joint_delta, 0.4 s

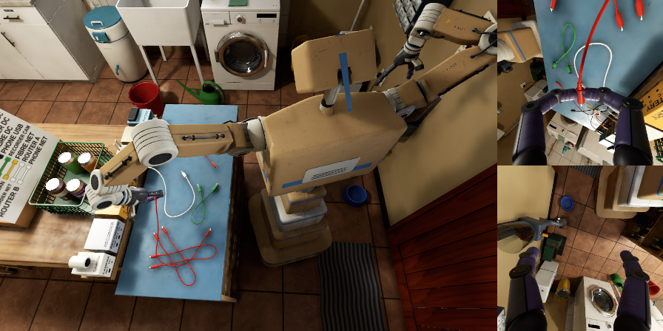R joints 10 131 7 129 -73 42 44, 226 -438 266, 0 0 -100, 0 100 0, 126, tips 0 -74 146, 0 74 147. L joints 22 138 -104 89 -9 72 -17, -20 617 188, 22 -40 -89, 7 92 -39, 5, tips 0 11 129, 0 -11 129. Torso joints 567. Base. Camera -453 344 1077, 47 -9 -88, -24 -97 -3

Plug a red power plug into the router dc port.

L511547579390438611631495t500486491i500521485 B500500500
